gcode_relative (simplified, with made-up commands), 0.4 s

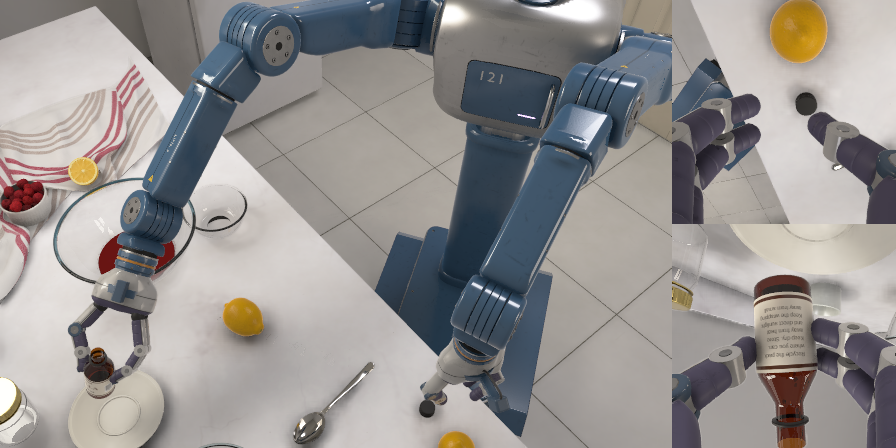R 819 -460 1025, 85 0 -52, -14 97 -22, 33, tips 0 -25 145, 12 25 146, -12 27 147. L 664 47 1000, -4 -3 -100, 63 -77 0, 33, tips 0 25 145, 12 -24 147, -12 -24 147. Camera 1126 28 1887, -61 -23 -76, -34 94 0

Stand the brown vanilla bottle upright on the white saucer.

T1 G91 G1 X12.8 Y9.4 Z-37.5 A9.3 B4.2 C-9.7 S18.8
T2 G91 G1 X0.0 Y0.0 Z0.0 A0.0 B0.0 C0.0 S32.3
